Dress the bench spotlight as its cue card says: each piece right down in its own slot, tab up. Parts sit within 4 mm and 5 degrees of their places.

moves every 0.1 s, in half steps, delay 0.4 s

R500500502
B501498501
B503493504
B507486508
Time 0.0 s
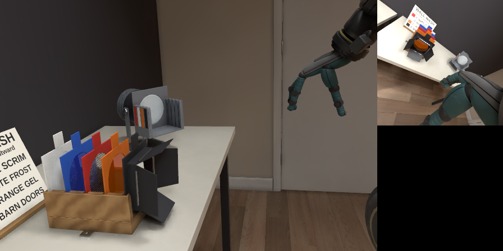C516 R561542415500600500428500569080t513490603i518589604m503590605e568488323

B510478513
B514471517
B517464521
B521459525
B523453529
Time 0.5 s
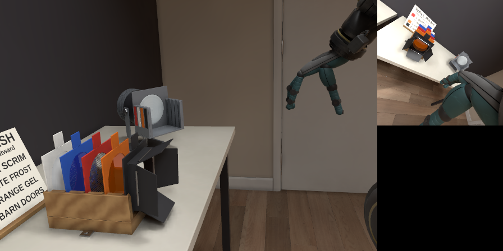C516 R561542419500600500427500568080t513490603i518589604m503590605e569488326

B526448531
B528444534
B530440536
B531437538
B533435539
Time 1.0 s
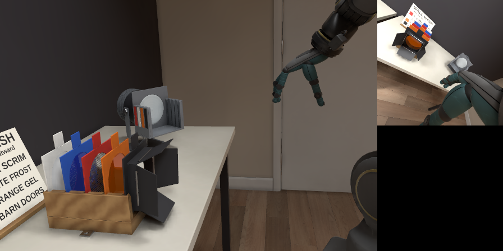C516 R558542440500600500421500561080t513490603i518589604m503590605e574488346

R498500502 B534434540
B534433541
B533433540
B533435540
B532437538
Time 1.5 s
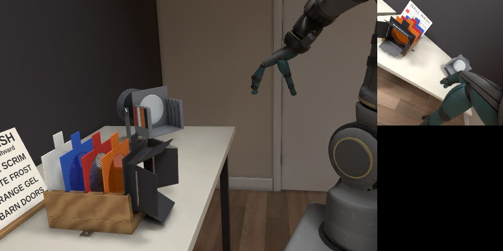C516 R552542471500600500414500550080t513490603i518589604m503590605e580488380

B531439537
B529442535
B526447532
B524452529
B521457526
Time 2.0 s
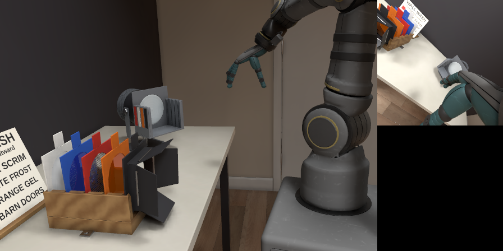C516 R540542504500600500407500537080t513490603i518589604m503590605e581488417

B518463523
B515469518
B512476514
B508483510
B504491506
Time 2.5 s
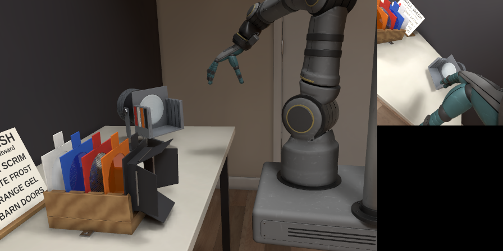C516 R528542527500600500404500527080t513490603i518589604m503590605e578488446

hold
hold
hold
hold
hold
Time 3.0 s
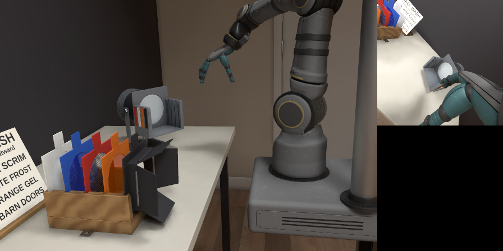C516 R523542535500600500403500523080t513490603i518589604m503590605e575488458

R498480500t500505501i500495501m500495500
R494460496t500510501i500490501m500489500
R473440482t500511501i500487501m500488500
R450438463t500512500i500489500m500488500
R422454439t500511500i500489500m500488500
R404474424t500511500i500490500m500488500
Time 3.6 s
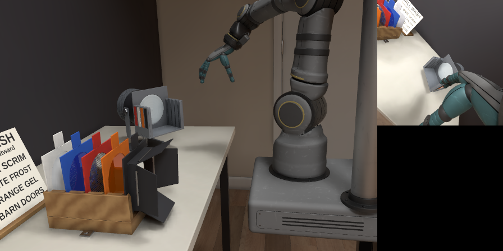C516 R523541535500600500403500523080t513491604i518587605m503588605e575488458

R395490413t500512500i500489500m500488500
R393498407t500511500i500488500m500488500
R394500403t500510500i500494500m500493500
R396502401t500503500i500494500m500495500
R400502398t500504500m500496500
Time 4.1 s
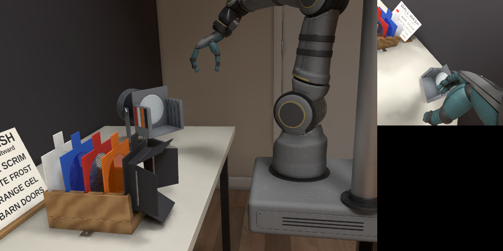C516 R512531526500600500403500523047t513509605i518569606m503569605e577488456

R402502396t500503499i500496499m500498499
R406502394t501515496i500490497m500495498
R408504392t500502500i500498500m500499500
R412504390t501508498i500495499m500497500
R415504387t500495502i500505501m500502501
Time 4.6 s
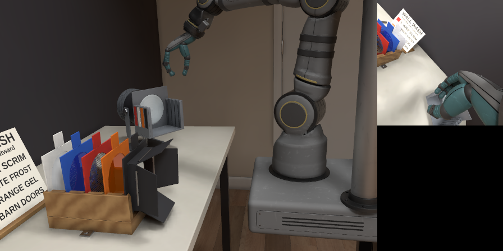C516 R490531506500600500403500524024t513520605i518557606m503557605e577489454

R419504385
R423504383
R425504381
R427504379
R429508377
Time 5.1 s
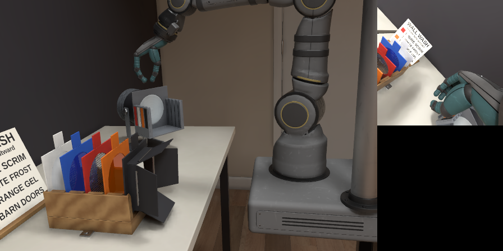C516 R471532483500600501403500523010t513529603i518551604m504553605e571488455

R431512382
R440528394
R449546413
R466564440
R476572460
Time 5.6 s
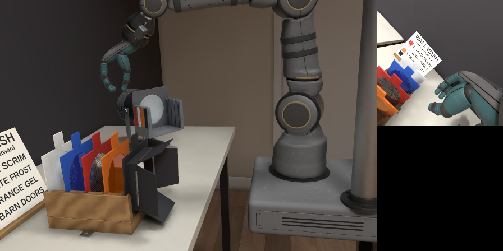C516 R456533458500600501403500523019t513524605i518555605m503555605e560488459

R489570481
R494558492
R498536500
R500518502
hold
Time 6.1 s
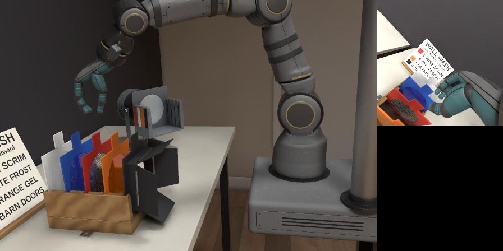C516 R446542440500600500403500524019t513524605i518555605m503555605e547491460

hold
hold
hold
hold
R500498502
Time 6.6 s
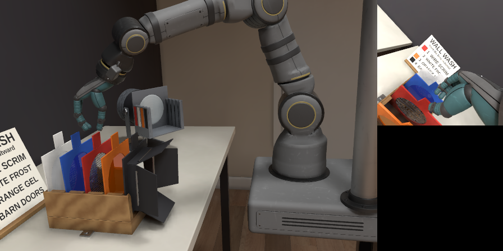C516 R445550439500600500403500523019t513524605i518555605m503555605e545491460

hold
R500498504
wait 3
R500508500500498500500t500505500i500498500m500497500
R502520498t500507500i500496500m500495500
R502532498i500496500m500495500
R500536500t500506500i500495500m500495500
R500534502t500506500i500495500m500495500
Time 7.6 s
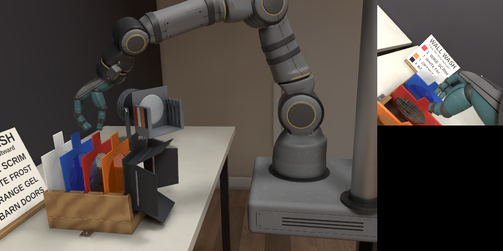C516 R445550439500600500403500523018t513524605i518555605m503555605e545491460

R500528502t500506500i500495500m500495500
Ri500495500m500495500
R500508502t500501499i500495500m500500499
Rt500506498i500498499m500499499
Rt500511496i500497498m500498498
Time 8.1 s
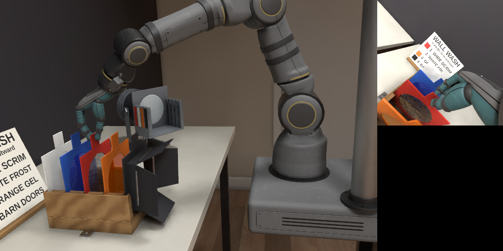C516 R445557439500600500403500523002t513533605i518548605m503548605e544492460

Rt501514495i499494497m500496499
hold
Ri499493497m500495498
hold
R498492502t501511496
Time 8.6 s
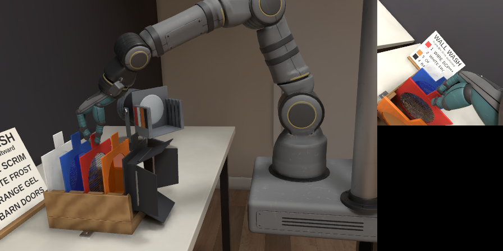C516 R445558439500600500403500522000t513535605i518547605m503547605e544492460

R498480502i500494498m501496498
R496456504498500500500t501510496
R496428504
R498402506t501510497
R500382508
R505374522t501510497i499495498
R508376541
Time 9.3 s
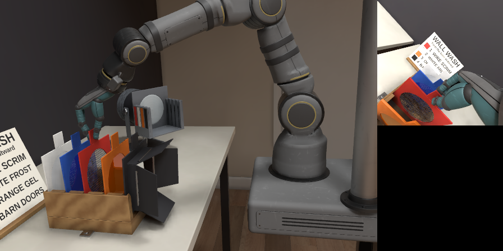C516 R445554439500600500403500523000t513535605i518547605m504547605e544492460

R514390567
R521406589
R525422610
R529436622500504500500
R528448628502506498500
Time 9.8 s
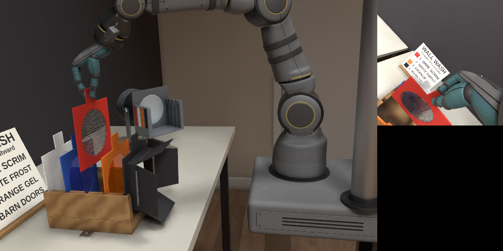C516 R446530443500600499403500522000t513535605i517547605m504546605e547491461

R528458632502512498500
R530470636502516498500
R530478638502522498500
R532484638504526498500
R530490638504528498500
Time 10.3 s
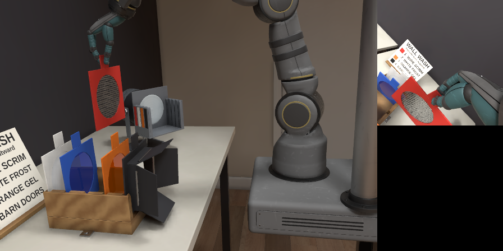C516 R451515466500600500403500525000t513535605i517547605m504546605e552489462

R530494638504530496500
R530496638504532496500
R530496638504532496500
R530496638506532498500
R530496638506530498500
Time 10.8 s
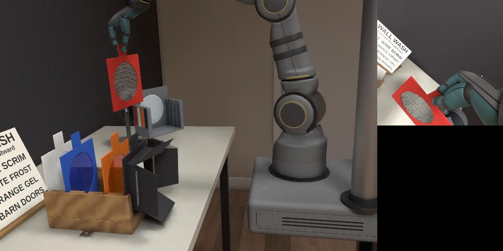C516 R457511495501600501408501540000t513536605i517547605m504546605e553489466

R530498638506530498500e473522554
R526502632504530496500e466528560
R520506625504528496500
R510514607504522496500
R499524586504516498500
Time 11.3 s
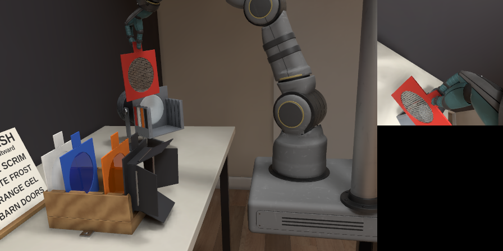C516 R463510524504600504420501560000t513536605i517547605m504546605e549491473

R492528564504512498500
R489526541
R491518523
R493510512
hold
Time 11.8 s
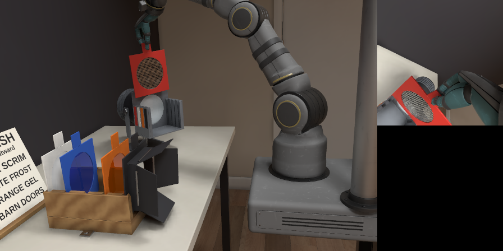C516 R466513547507600505431501572000t513536605i517547605m504546605e541498484

hold
hold
hold
R500498500
R500500498502498498500
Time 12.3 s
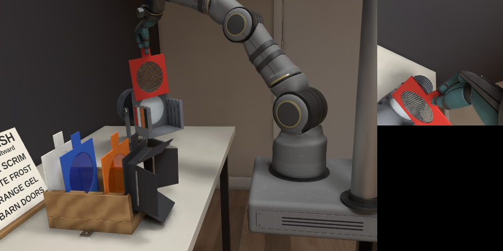C516 R465516552508600506433500574000t513536605i517547605m504546605e538501488

R500502498502494498500
R502504496502492496500
R502504496502490496500
R502508498502490496500
R502510498
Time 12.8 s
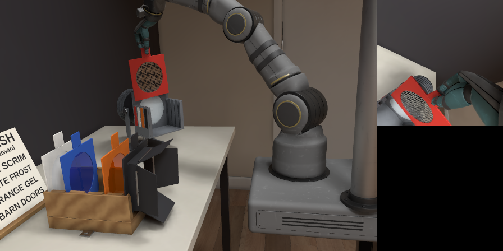C516 R465517551508599507432500574000t513536605i517547605m504546605e538501488

R500512500t500509497i500493498m500497499
R498510498
R496512498
R494510496
R492510494
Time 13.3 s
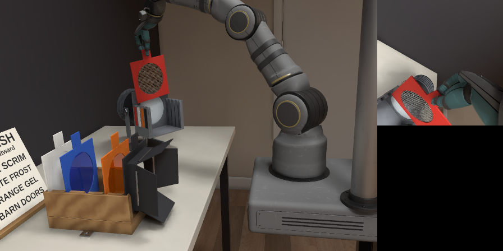C516 R465518551510599509428501569000t513536605i517547605m504546605e539500487

R491512491498500500500
R492516494
R496520498498500502500
R500518502t503509497
R500514502
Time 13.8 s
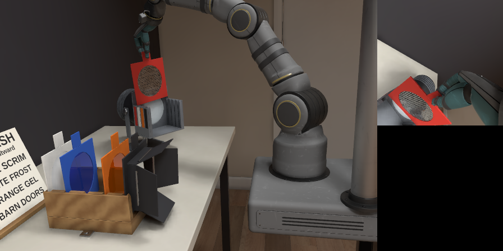C516 R465520550509599509428500569000t512535605i518546606m504547606e540499486

R498510500498500500500
hold
hold
Rt504509497
R498504500
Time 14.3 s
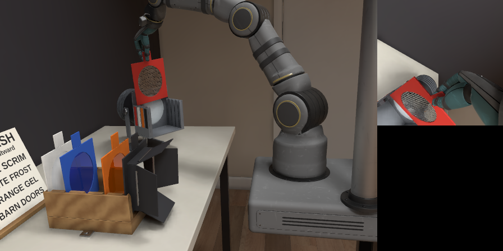C516 R465522550508599509428500569000t511535605i518546606m504547606e541498485

R498498500
R498490500
R498478500500500498500
R500470498502500498500
R502470498502500496500
R504480498502500496500
R502488500
hold
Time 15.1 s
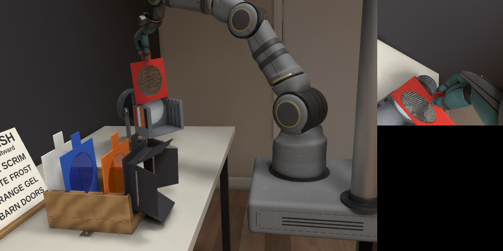C516 R464521550509599508428501569000t513535605i518546606m504547606e541499486

hold
hold
R498506502502502498500
R498512504504504496500
R496516506504506494500
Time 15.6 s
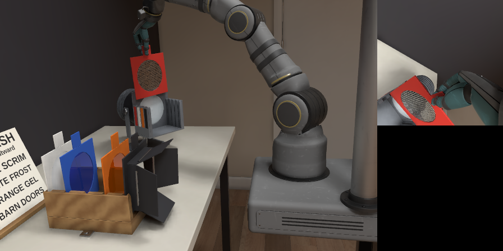C516 R465517550511599509428501569000t513535605i518546606m504546606e539500486

R494516508504506496500
R496516506
R498516502502502498500
R498514500
R498512498
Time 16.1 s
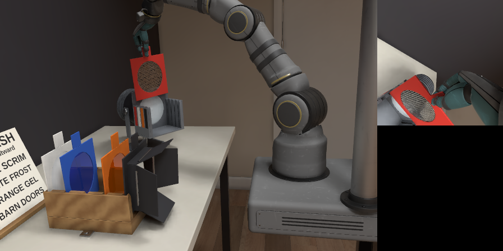C516 R465519550513599511429502571000t513535605i518546606m504546606e538500486

R494510498
R494510496
R492510494
R494510494
R498512496
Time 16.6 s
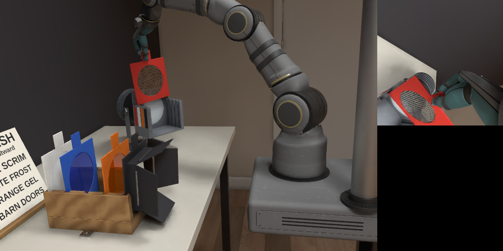C516 R464522551514598512431502572000t513535605i518546606m504546606e538500486

R502514500500500502500
hold
R502506502
hold
hold
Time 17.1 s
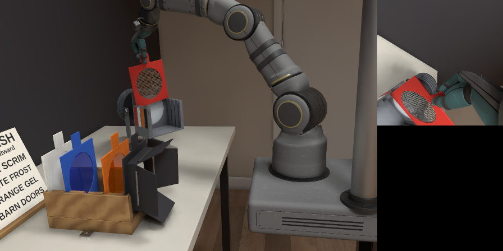C516 R463524549514598512430502572000t513535605i518546606m504546606e538500485

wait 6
R506514502496500506500
R514530505495500510500
R518548507493500512500
R517560509493500512500
R512570507
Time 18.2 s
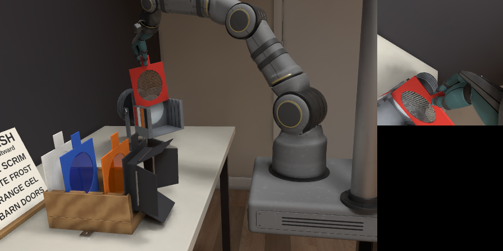C516 R463526550513598512431501572000t513535605i518546606m504546606e539499484

R508572504496500506500
R504564502498500504500
R502552502
R502540500
R500532500t502507498i500495498m500498499
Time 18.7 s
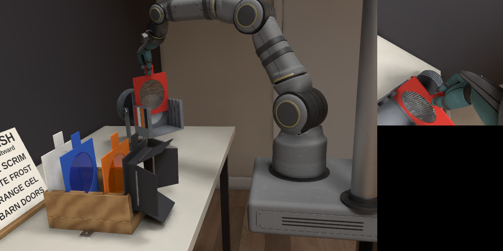C516 R466536551506599508430499572000t513535605i518546606m504546606e545496483

R500520500t501502499i500498499m500499499
Rt500499500i500501500m500501500
Ri500502500
Rt500499500i500503501m500503501
Rt500498500i500504501m500504501
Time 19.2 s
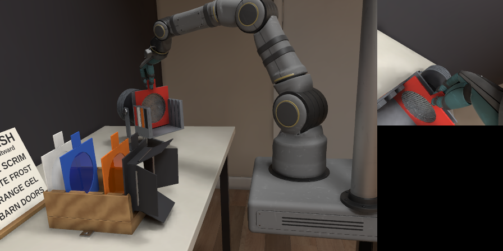C516 R466547551505600507430499572000t513535605i518546606m504546606e545496483

Rt500493499i500508500m500508500
Rt500494499i500509500m500509501
Rt500496499i500510500m500510501
Rt500499500m500509502
Ri500509502m500509502
Ri500509502m500509503
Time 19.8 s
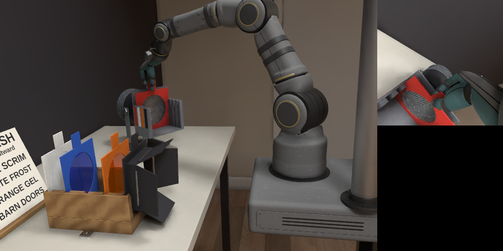C516 R466548551505600507430498572004t513530605i518547605m504547604e545495482

Ri500510503m500510503
Ri500510503m500510504
R496504506i500511503m499511504
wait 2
Ri501511503m500511504
hold
R494494508t500497500i501516502m500516504
R494478506i501517501m499517503
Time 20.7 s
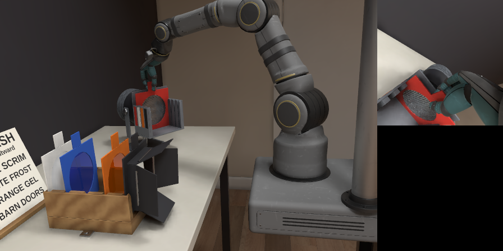C516 R467547550505600507430498572012t513527605i517551605m503552604e546495482

R492448504t500497500i501517501m499517503
R490422493500498500500i500510500m500505500
R484410465500494500500i500493499m500491498
R470428430498488500500i499489499m500488498
R458458399498484500500i500490499
R449482381496482500500
R448496373496480500500i500498500
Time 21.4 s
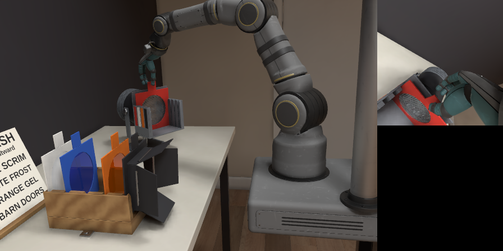C516 R466541551505600507430498572031t513524605i518567606m503567608e546495482

R446500372496480502500
R446502372498480502500
R446502372498480502500
R448504373496480500500
R448504373496480500500
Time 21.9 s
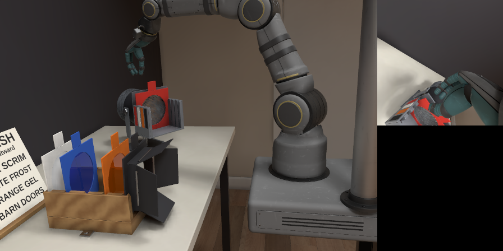C516 R458531531504600506423499564019t513523605i518555605m503556606e546493476

R448502375496480502500
R446502372496480502500
R446502372496480502500
R446504372496480502500e462516492
R446504372498480502500
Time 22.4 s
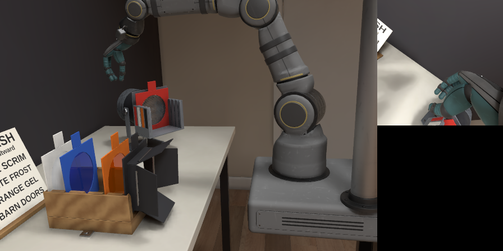C516 R446532504503600504415500552019t513523605i518555606m503556606e544492471

R448504375498480502500
R448504375496480500500
R448508375496480500500
R451520385496482502500
R458538401498484502500
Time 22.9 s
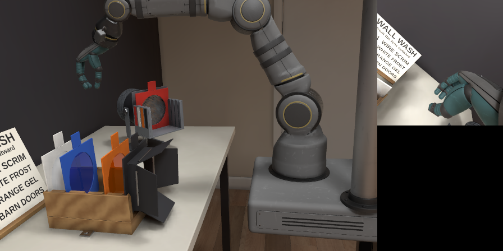C516 R435533477501600502408500539019t513523605i518555606m503556606e538495468

R470556428498488502500
R481570453
R490570473
R495564488500498500500
R498546496
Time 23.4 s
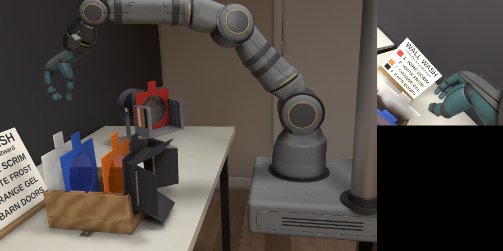C516 R425536452501600501404500526019t513523605i518555606m503556606e526502463

hold
hold
hold
hold
hold
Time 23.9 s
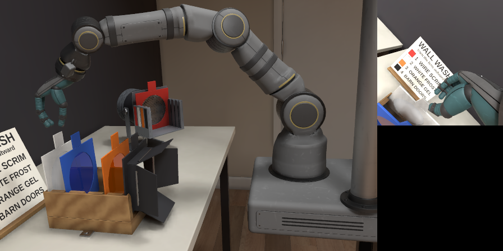C516 R422549445501600500403500523019t513523605i518555606m503556606e524504461

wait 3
R502506500498500502500t500505500i500494500m500494500
R502516498
R502526498t500505500i500494500m500494500
R502532500t500505500i500494500m500494500
R500528500t500505500i500494500m500494500
R500522502t500505500i500493500m501494500
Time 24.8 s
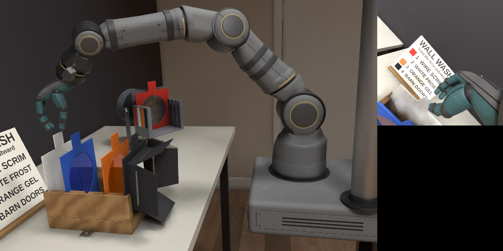C516 R422551445500600500403500523017t513524605i518554606m503554606e524504461

Rt500506499
Rt500503499m500498499
Rt501507497i499496498m500498498
Rt501512495i499494497m500497497
R500502502t501513495i499494497m500497498
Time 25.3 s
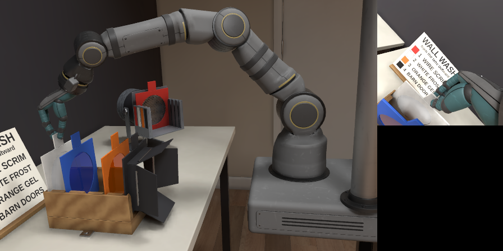C516 R422556444500600500403500523001t513531605i518545606m503545606e524503461

hold
Rt502512496i500495498
hold
R502494502
R502482500t501511496i499496498m500498499
R504458500
R504428500t501510497
R506400502i500497499m501499500
R506380508
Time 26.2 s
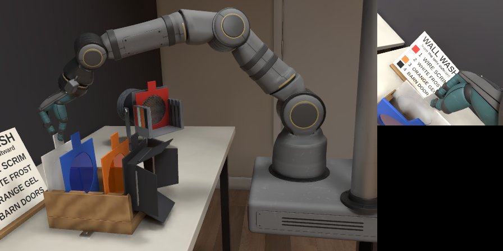C516 R422557444500600500403500523000t513531605i518542605m503543605e524504461

R507372522
R509376543i500497498m500498499
R516390567
R522406592
R529424610500502500500
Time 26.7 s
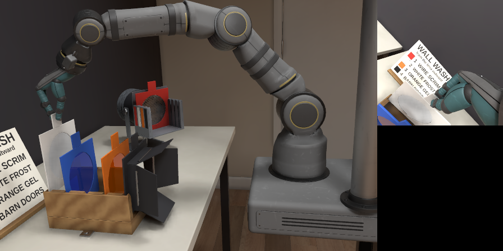C516 R423542445500600500403500523000t512531605i518542605m504544605e525503461

R535438622500504500500
R542450629502508498500
R548458629502512498500
R556468628502516498500
R562478626504522498500
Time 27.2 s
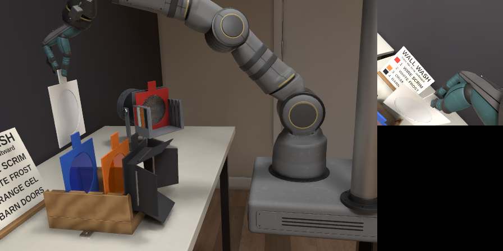C516 R426520458500600499403500523000t512531605i518542605m504544606e524504463

R569484624504526498500e558470532
R573490623504528496500
R575494621504530496500
R577496621504530496500
R577496621504532496500
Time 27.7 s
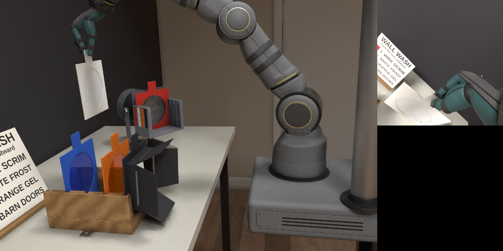C516 R436511485500600500405500532000t512531605i518542605m504544606e532499471

R575494621504532498500
R575494621504532498500
R573496621504532496500
R567500616504530496500
R555508610506526496500t503510497i500498499
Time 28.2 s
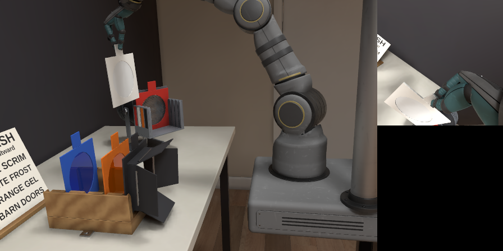C516 R452510510503600503414501551000t512531605i518542605m504544606e543494475

R536514596506522496500
R517524581504516496500
R500526562
R491526542502506498500
R490518525
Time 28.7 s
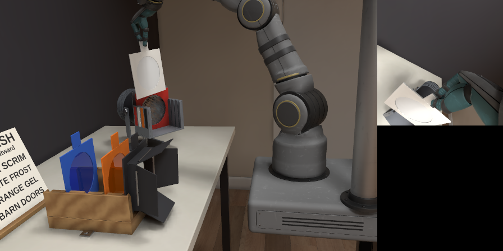C516 R467509535505600505427500569000t512531605i518542605m504544606e546494479

R493510512
hold
hold
hold
hold
